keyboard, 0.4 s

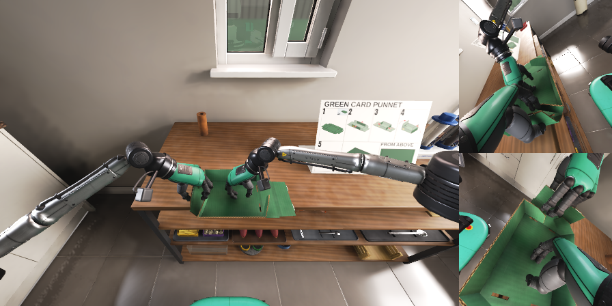R 43 487 317, 19 98 -3, -97 19 14, 30, tips 15 24 125, 24 69 125, 6 70 125, -10 40 66, -21 39 59. L -105 434 277, 1 100 1, -97 1 -22, 30, tips 15 -21 124, 23 -64 124, 6 -68 124, -10 -41 59, -22 -41 54. Base. Head 0 35. Camera 508, 0 67 75, 100 0 0

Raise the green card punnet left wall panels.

R> z11 L> d12 r16 w11 i4 l15 z5 thumb -1 -1 -1 index -1 -2 0 middle 0 -1 1 ring 0 0 3 little 0 1 3
